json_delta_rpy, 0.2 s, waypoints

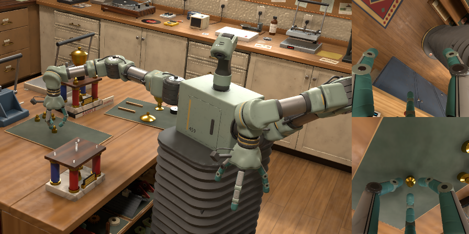R 288 -739 50, 0 0 -100, -87 -49 0, 38, tips 0 -27 147, 23 14 147, -24 13 146. L 326 363 302, 0 0 -100, 0 -100 0, 142, tips 0 82 147, 71 -41 147, -71 -41 147. Base. Camera 1268 1001 1019, -65 -64 -41, -73 68 9

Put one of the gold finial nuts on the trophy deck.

{"right": {"position": {"x": -0.1, "y": 0.3, "z": -24.1}, "grip": 0.20, "thumb": {"thumb_x": 0.0, "thumb_y": 5.3, "thumb_z": 0.0}, "index": {"index_x": -3.4, "index_y": -2.5, "index_z": 0.0}, "middle": {"middle_x": 3.0, "middle_y": -1.0, "middle_z": 0.0}}, "left": {"position": {"x": 0.0, "y": -0.1, "z": 0.0}, "rotation": {"roll": -0.1, "pitch": 0.1, "yaw": 0.0}}, "base": {"forward": -0.1, "left": 0.0, "turn_left": 0.0}}
